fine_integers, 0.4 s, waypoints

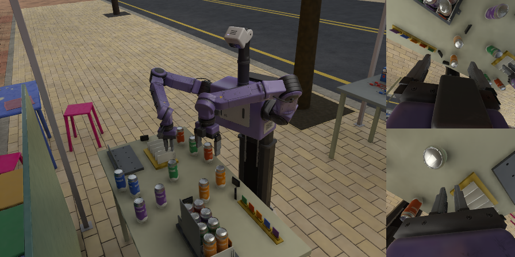R 434 -199 157, 0 1 -100, 58 -82 -1, 20. L 503 140 331, 0 0 -100, 0 -100 0, 94. Base. Camera 1323 878 1057, -62 -62 -49, -68 73 -6
43370,-19906,15743,-29867,-9507,38,2045,50304,13969,33102,31409,6,-1,9400,0,0,0

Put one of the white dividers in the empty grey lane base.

41791,-26049,11190,-31357,2028,-26,2045,50276,13943,33116,31415,-1,-2,9400,5,0,0
